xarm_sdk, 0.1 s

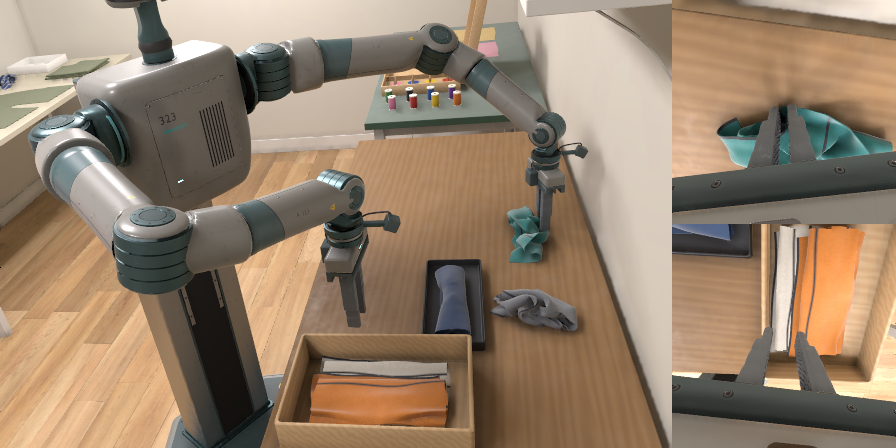R 507 21 153, 0 0 -100, 50 -87 0, 32. L 520 693 14, 0 -1 -100, 78 -63 1, 11. Base. Camera 1211 -605 895, -66 57 -50, 70 70 -13
right.set_servo_cartesian([506.9, 21.1, 152.9, 180.0, 0.0, 30.0])
right.set_gripper_position(210)
left.set_servo_cartesian([520.1, 693.4, 14.0, 179.6, 0.2, 50.9])
left.set_gripper_position(74)
base.move(0.0, 0.0, 0.0)

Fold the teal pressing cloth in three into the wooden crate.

right.set_servo_cartesian([507.3, 21.6, 152.6, 180.0, 0.0, 30.0])
left.set_servo_cartesian([522.9, 690.7, 8.7, 179.8, 0.0, 50.8])
left.set_gripper_position(61)
